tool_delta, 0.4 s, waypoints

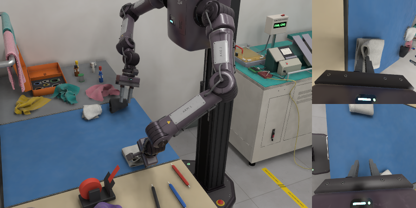R -158 843 1488, -15 88 -45, -86 -34 -39, 30. L -65 935 1157, -27 76 59, -32 -64 69, 7. Base. Camera 1744, 0 50 86, 100 1 0

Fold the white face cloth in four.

R500500500500500500500 L500503501500500500513 B500500500
